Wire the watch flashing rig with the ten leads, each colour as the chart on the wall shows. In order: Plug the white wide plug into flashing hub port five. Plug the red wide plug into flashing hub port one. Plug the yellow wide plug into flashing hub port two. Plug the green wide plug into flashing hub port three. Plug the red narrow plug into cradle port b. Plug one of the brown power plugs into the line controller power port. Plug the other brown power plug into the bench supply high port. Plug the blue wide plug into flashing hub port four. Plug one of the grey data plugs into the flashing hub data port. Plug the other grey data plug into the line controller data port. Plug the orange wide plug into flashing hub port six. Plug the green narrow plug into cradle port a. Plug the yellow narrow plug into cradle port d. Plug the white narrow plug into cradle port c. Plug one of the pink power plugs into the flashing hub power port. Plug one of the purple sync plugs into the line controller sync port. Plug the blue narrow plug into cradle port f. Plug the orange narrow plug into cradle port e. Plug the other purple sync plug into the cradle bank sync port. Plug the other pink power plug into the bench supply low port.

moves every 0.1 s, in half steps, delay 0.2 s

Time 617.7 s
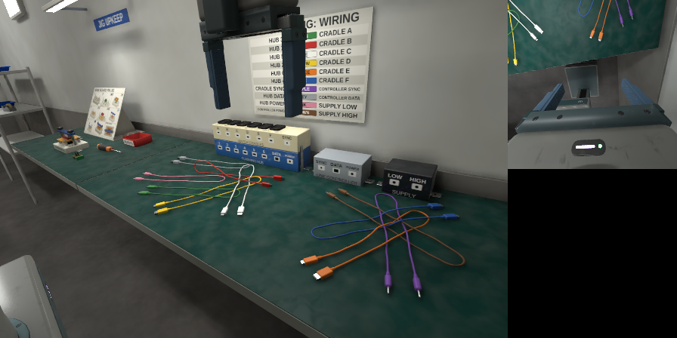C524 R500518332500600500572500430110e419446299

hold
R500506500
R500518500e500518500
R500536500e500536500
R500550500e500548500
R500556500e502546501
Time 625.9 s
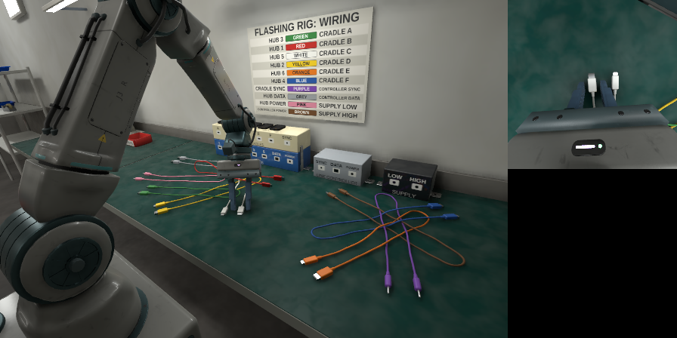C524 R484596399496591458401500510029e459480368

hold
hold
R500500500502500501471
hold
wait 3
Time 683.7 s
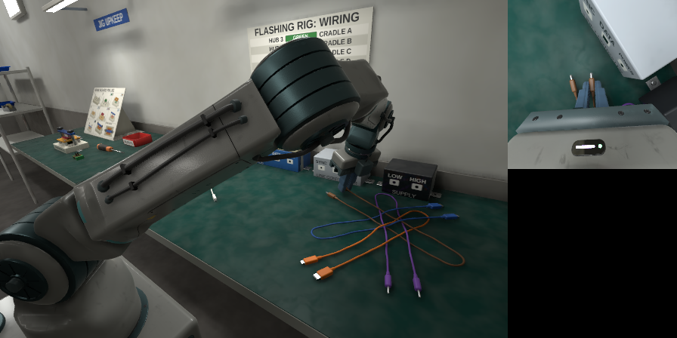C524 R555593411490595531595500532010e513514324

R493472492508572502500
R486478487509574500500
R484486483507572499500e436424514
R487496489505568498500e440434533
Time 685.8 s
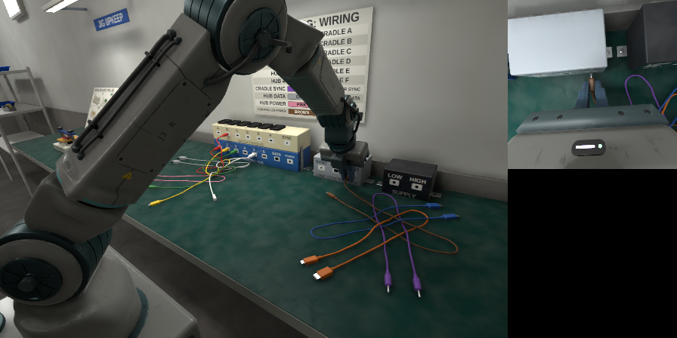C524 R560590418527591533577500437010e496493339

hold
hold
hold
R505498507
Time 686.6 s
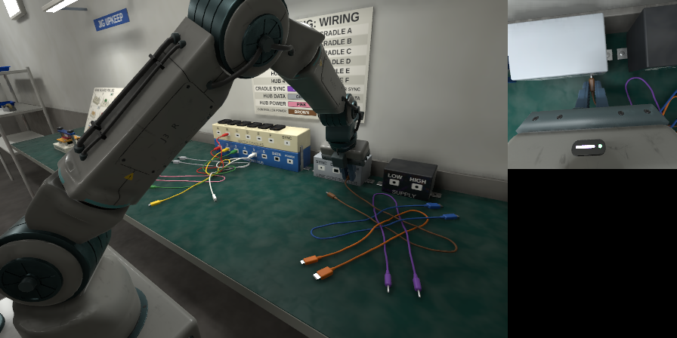C524 R561590420527591532577500436010e497494340

R513500515
R507500508
R502498501504500497500
R501498498
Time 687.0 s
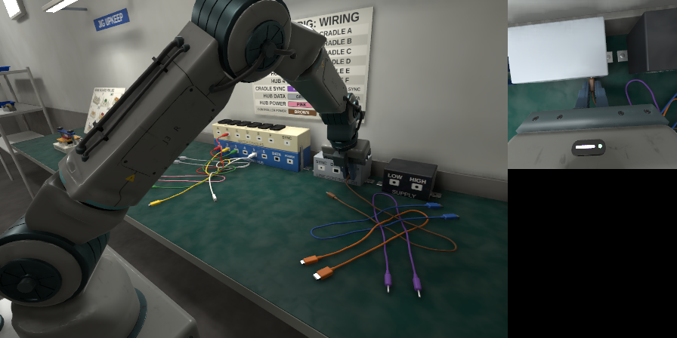C524 R562590420526591531577500436010e498496341

hold
hold
R500498500501500498514
hold
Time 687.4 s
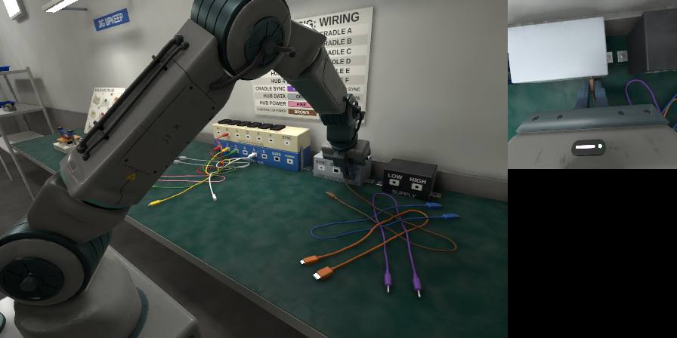C524 R562590420527591532577500436010e497495340

hold
hold
R499498497
R493480492
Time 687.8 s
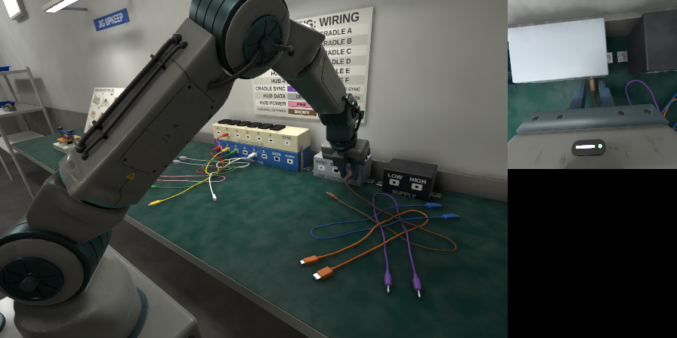C524 R562590421527590533577500437024e497494340

R485460484500498500500
R477452478500488500500
R474460476499476502500
R476472480499460502500
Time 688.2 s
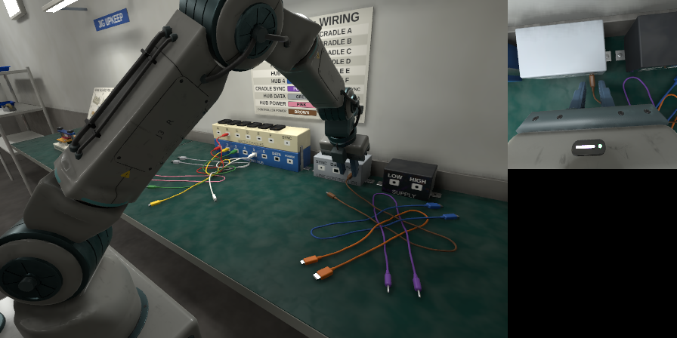C524 R560584418527590533578500437024e495492338

R476482482500446500500e528520432
R473488483500438500500e536534429
R472490480500434500500
R471492482500432500500
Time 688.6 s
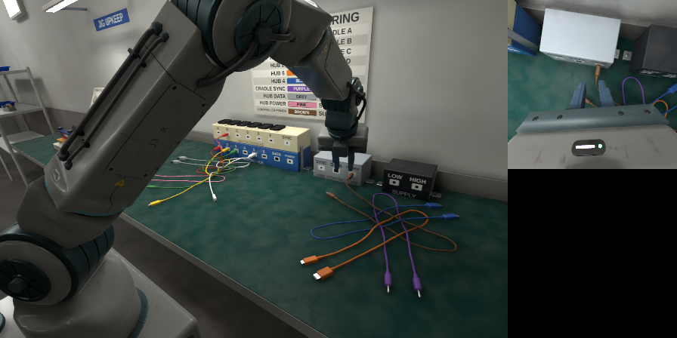C524 R555579414516591539593500463024e496491327

R470498479500432500500
R472508480499434502500
R476518484499438502500
R483528490500448500500
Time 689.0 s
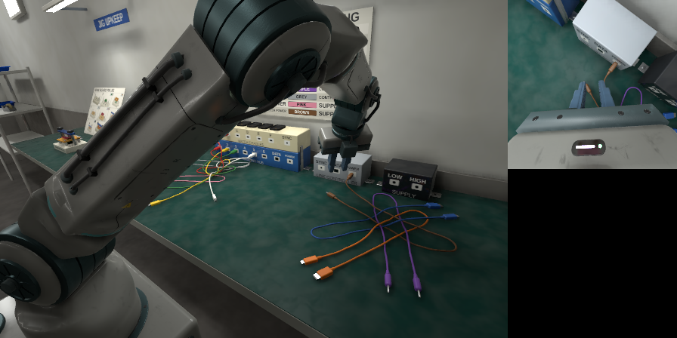C524 R549578410497591542600499509024e503499316

R488530492500460500500
R494532495500478500500
R498530499
R500522500
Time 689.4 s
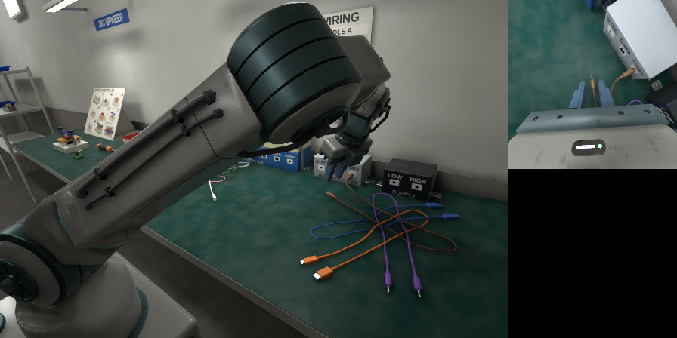C524 R545583408482591538591500541024e509508313

R499512502
hold
R500502500
hold
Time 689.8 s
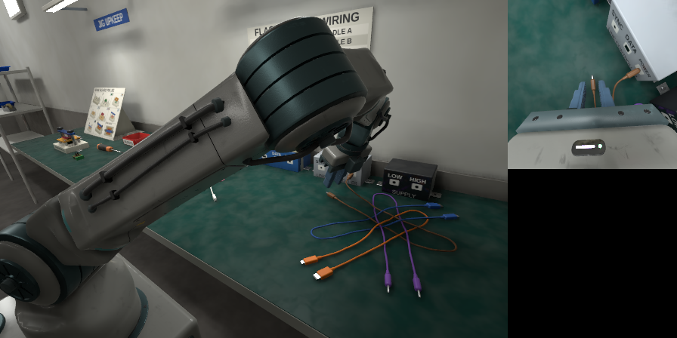C524 R545587408482591538591500542024e510511314

hold
R500502500
R500506500
R500510500
R500512500
R500512500498500499500
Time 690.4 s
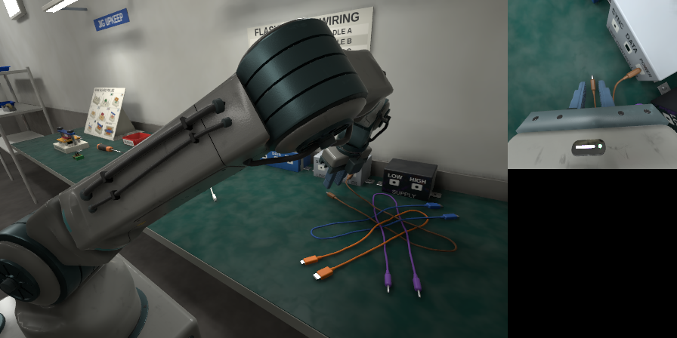C524 R545588408482591538591500542024e511511314

R500510500
R500510500
R500510500
R500512500
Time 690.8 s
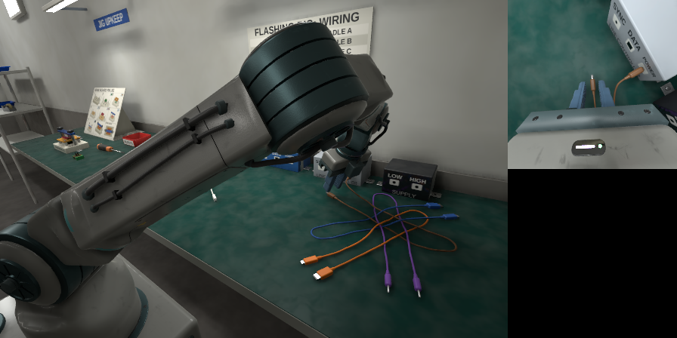C524 R545590408482591538591500542024e511512314

R499510502
R499510502498498499500
R499510502
R500512500
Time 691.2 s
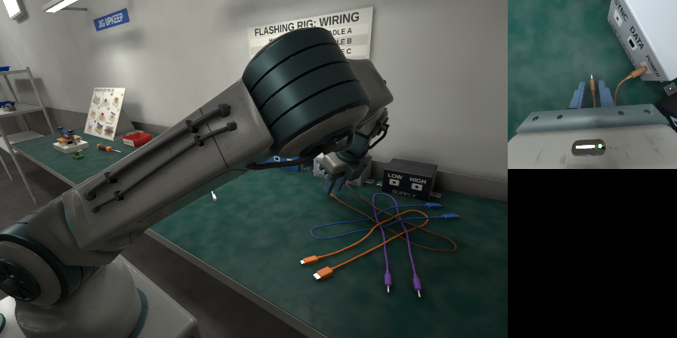C524 R545593408482591538591500542024e512512314

R500514500e506512496
R500512500
R500512500
R500512500
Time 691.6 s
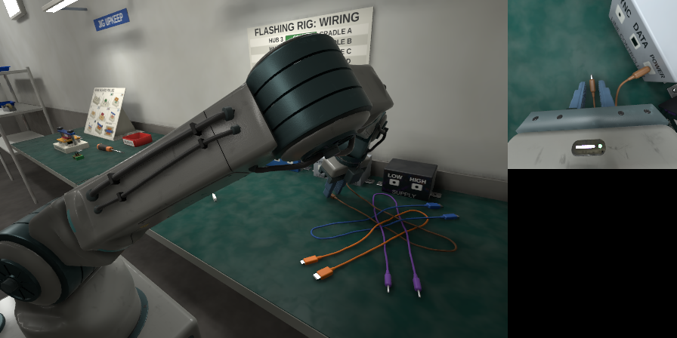C524 R545595408482591537590500543024e512514315

R500512500
R500512500
R500500500
hold
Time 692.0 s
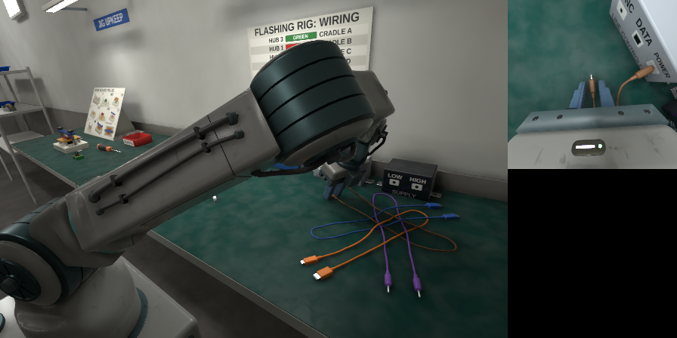C524 R545597408482591537590500543024e513515315

hold
hold
hold
hold
hold
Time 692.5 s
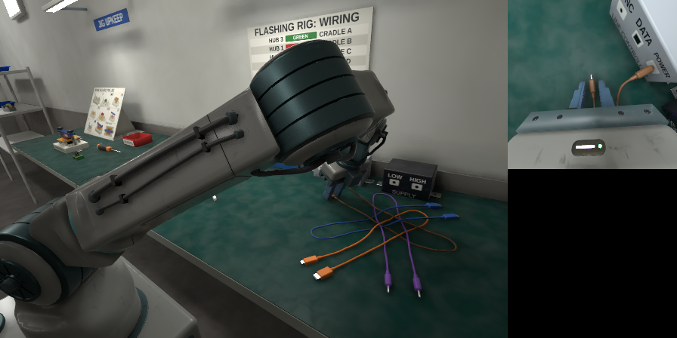C524 R545597408482591537590500543024e513515315

R500500500500500500476
hold
hold
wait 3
R500472500500502500500
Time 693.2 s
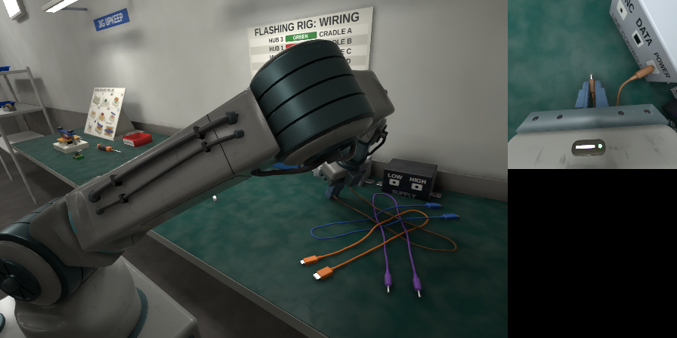C524 R545597408482591537590500543010e513515315

R503444499500506500500
R512428494500522500500
R523436484502540501500
R550458466502558501500
R572480448502568501500
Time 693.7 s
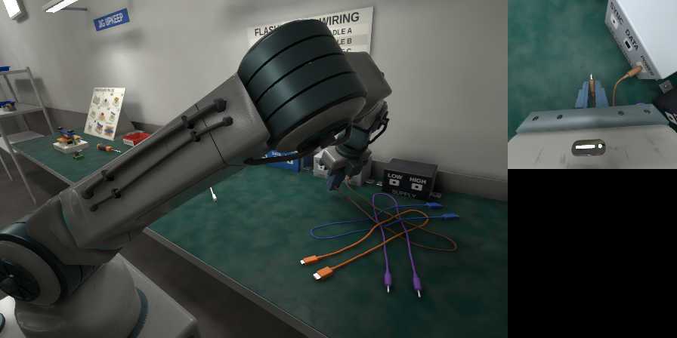C524 R546588408485591538593500537010e510510314

R585496439500570500500e477470482
R588500436500570500500e480474490
R588502436500572500500e481476502
R588504438501572498500e485478513
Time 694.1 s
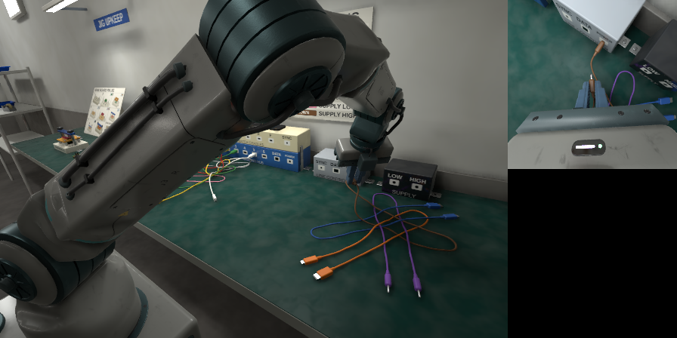C524 R559582399502591541600501494010e504501310

R584508449501564498500
R580512463501552498500
R571526494500532500500
R560534522498514499500
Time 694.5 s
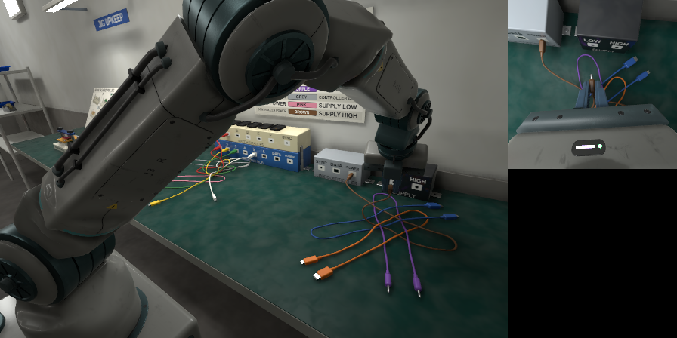C524 R576583386521591536586500449010e501497312

R544528537
R528514534
R515502520
R506500510
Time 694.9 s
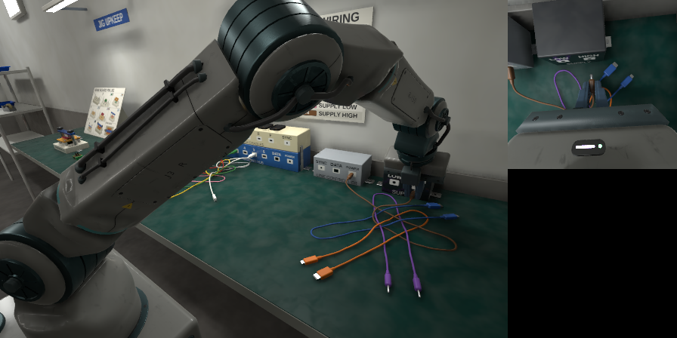C524 R589589388526591532577500436010e507504320

R503500504
hold
hold
R503500504
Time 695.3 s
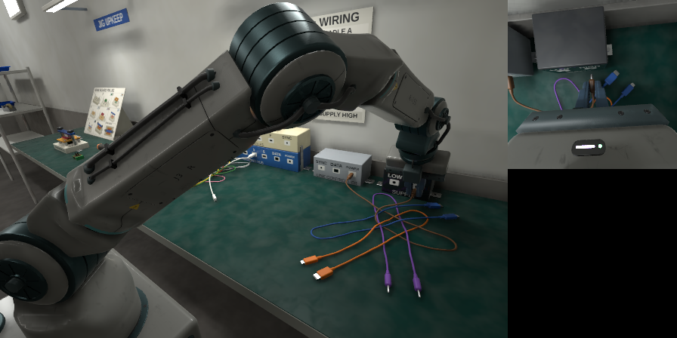C524 R591589391527591532577500437010e509506322

R505500509
R509502513
R511500514
R513500515
R512500517
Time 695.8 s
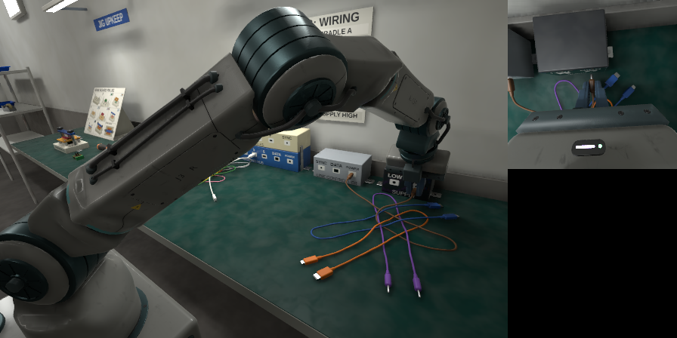C524 R592589393526591532577500437010e509507324

R517500519503502499500
R520500523504502497500
R519500520
hold
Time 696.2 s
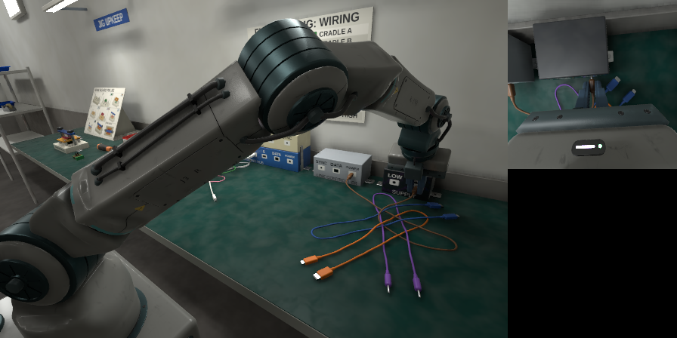C524 R593589394525592531577500437010e511510326

R508500506
R502500501502500496500
R500500500
R501500498
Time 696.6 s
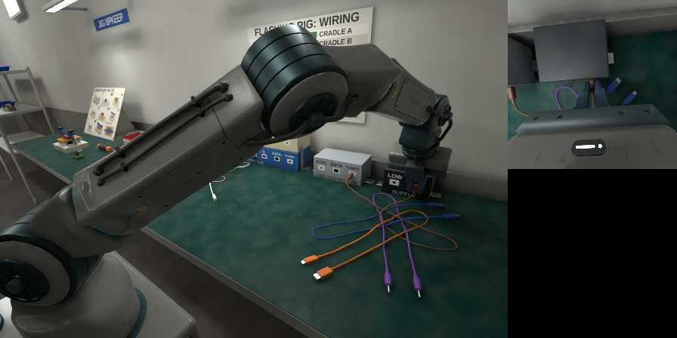C524 R594589395525592531577501436010e511511327

hold
hold
R500500500500500500512
hold
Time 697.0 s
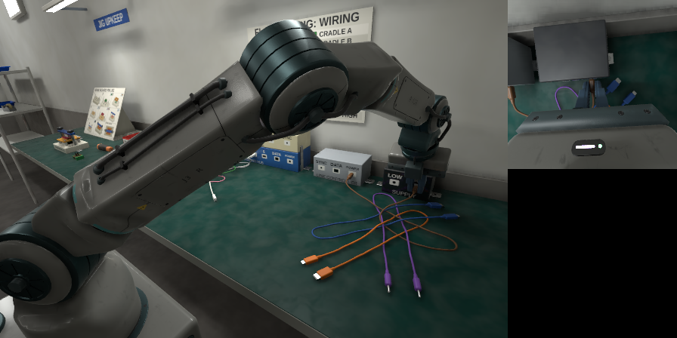C524 R594589395526591532577500437010e511510326

hold
hold
R497488496
R494466488
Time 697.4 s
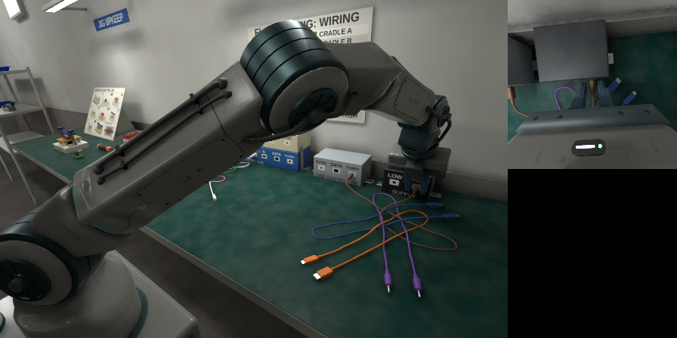C524 R594589395526591532577500437022e511510327

R503446475503504499500
R526440464503510499500
R545468462501514498518e505510489
R544512472500514500500
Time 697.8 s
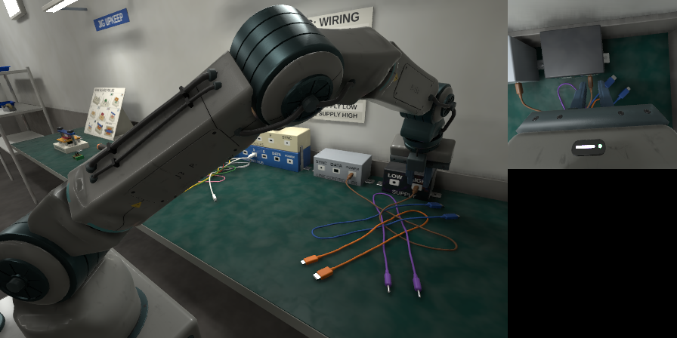C524 R594582392527591532576500435022e509507325

R530542483500510500500
R514544494500506500500
R503530499
R500518500
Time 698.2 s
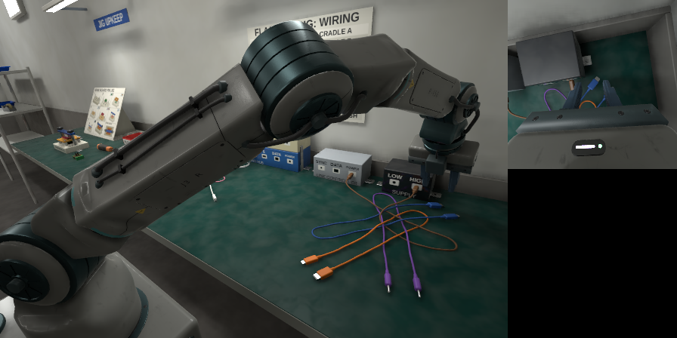C524 R602584387530591530571500429040e511510324

hold
R500502500
hold
hold
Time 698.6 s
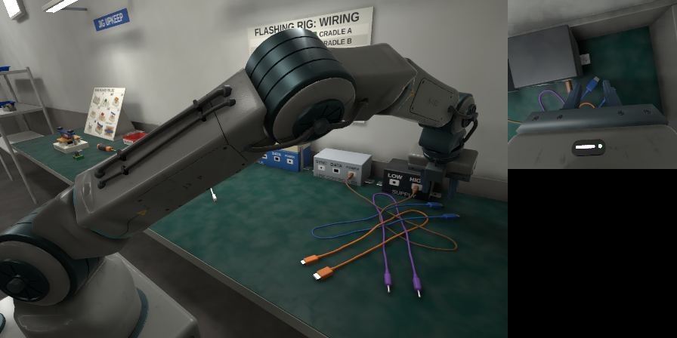C524 R602588387530591530570500429040e512512324

hold
R500498496501512503486
R499500493499526506500
R497500492499538511500
R496504494500546513500
R497504496502550514500
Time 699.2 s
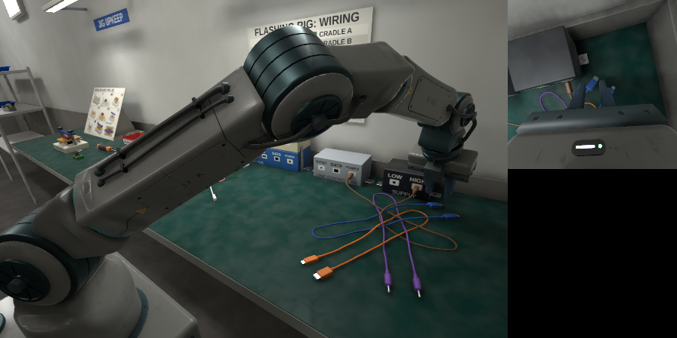C524 R602588386531591527564501423026e511511325

R499504502502552514500
R500504504505552513500
R502504505505550513500
R501504503504542511500
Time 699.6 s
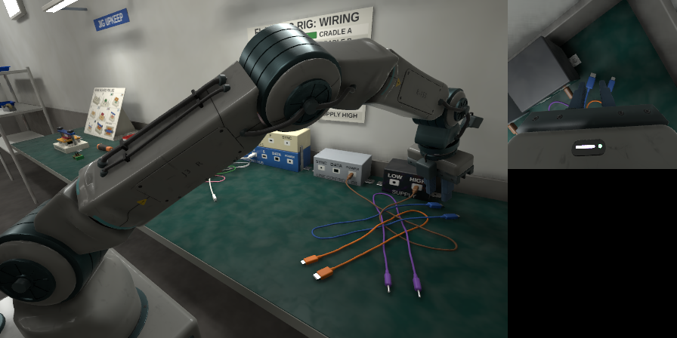C524 R601588385529594518535507406026e510510332

R502504505503532508500
R500504504503518504500
R500500500502508501500
hold
